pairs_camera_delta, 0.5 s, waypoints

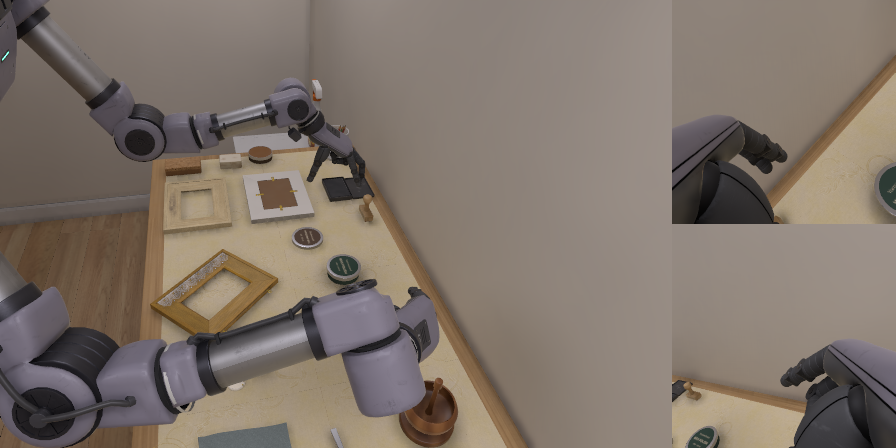R 71 128 704, -36 5 93, 91 -22 36, 72, tips 15 -12 123, 26 105 125, 5 44 74, -11 40 66, -27 38 60. L -3 -110 1132, -6 78 62, -100 -4 -4, 96, tips 15 12 123, 26 -105 124, 5 -106 125, -11 -40 66, -27 -38 60. Base. Camera 1585, 5 -78 -62

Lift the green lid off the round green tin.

R: position x=-1 y=-1 z=+2 rotation rx=+0.1 ry=+0.0 rz=+0.0 grip=-1 thumb thumb_x=+0 thumb_y=+0 thumb_z=+0 index index_x=+0 index_y=-1 index_z=+0 middle middle_x=+0 middle_y=+0 middle_z=+0 ring ring_x=+0 ring_y=+0 ring_z=+0 little little_x=+0 little_y=+0 little_z=+0 | L: position x=-1 y=-2 z=+2 rotation rx=+0.1 ry=+0.0 rz=+0.0 thumb thumb_x=+0 thumb_y=+0 thumb_z=+0 ring ring_x=+0 ring_y=+0 ring_z=+0 little little_x=+0 little_y=+0 little_z=+0 | base forward=+0 left=-89 turn_left=+0.0
